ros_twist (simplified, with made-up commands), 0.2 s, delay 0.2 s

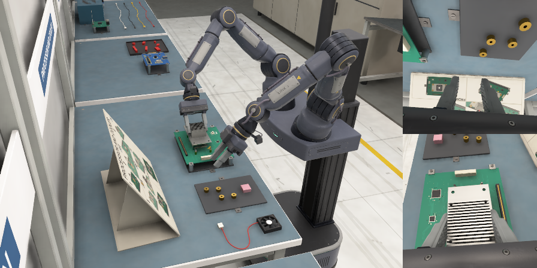R 525 31 92, 4 68 -73, 100 -6 1, 60. L 543 290 116, 64 -4 -77, 6 100 0, 34. Base. Camera 957 1341 908, -28 -81 -52, -95 32 0

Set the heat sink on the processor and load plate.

right_twist: {linear: {x: 0.008, y: 0.072, z: -0.018}, angular: {x: 0.00, y: 0.00, z: 0.00}}
right_gripper: {position: 0.050}
left_twist: {linear: {x: 0.000, y: 0.000, z: 0.000}, angular: {x: 0.00, y: 0.00, z: 0.00}}
left_gripper: {position: 0.034}
cmd_vel: {linear: {x: 0.000, y: 0.000}, angular: {z: 0.00}}
